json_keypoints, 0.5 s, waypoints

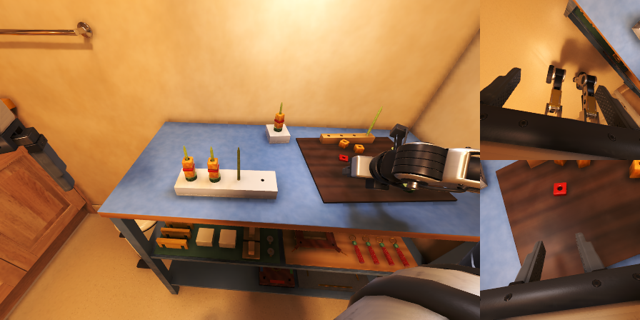R 304 -493 890, 53 -39 -75, -60 -80 0, 46. L 397 169 1054, 0 0 -100, 0 -100 0, 110. Camera 116 -38 1255, 68 -34 -65, -44 -90 0
{"right": {"points": [239.6, -445.9, 979.7, 323.3, -466.8, 890.0, 284.0, -519.7, 889.8]}, "left": {"points": [397.3, 169.3, 1173.7, 397.2, 104.2, 1053.7, 397.3, 234.2, 1053.7]}}

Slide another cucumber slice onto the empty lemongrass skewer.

{"right": {"points": [166.8, -600.9, 974.4, 244.9, -622.0, 879.9, 203.2, -673.0, 879.9]}, "left": {"points": [397.3, 169.3, 1173.6, 397.2, 104.3, 1053.6, 397.2, 234.3, 1053.6]}}
